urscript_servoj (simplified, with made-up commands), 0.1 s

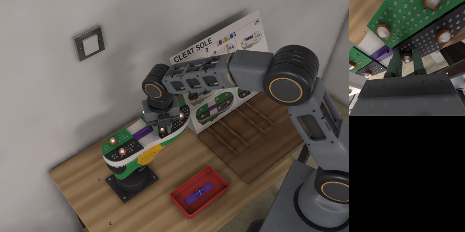R joints -7 29 92 0 59 -130, 546 57 226, 0 0 -100, -68 -73 0, 27. Torso joints 516. Camera 141 633 1118, 34 -54 -77, -85 -52 -1
servoj([-0.1170, 0.5023, 1.6138, 0.0000, 1.0217, -2.2756])
rq_move(182)
set_torso([0.516])

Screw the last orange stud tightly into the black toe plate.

servoj([-0.1174, 0.5035, 1.6123, -0.0001, 1.0222, -2.2743])
rq_move(255)
